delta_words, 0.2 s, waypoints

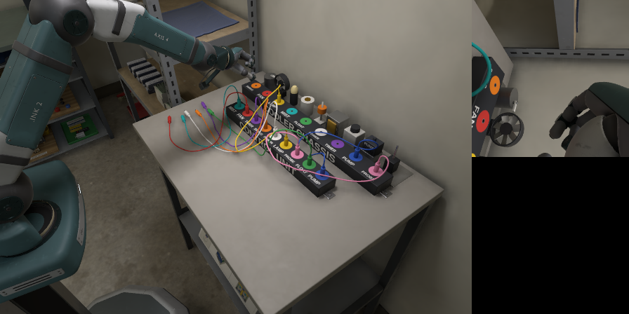R 23 525 930, 73 67 10, 1 -16 99, 11, tips 17 29 106, 17 66 107, 6 43 74. Base. Camera 1537, -5 69 72, 100 8 0

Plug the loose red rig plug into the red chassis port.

R left 29 near 3 tipaway 4 cw 3 tipleft 8 close 1t500500500i500500500m500501499
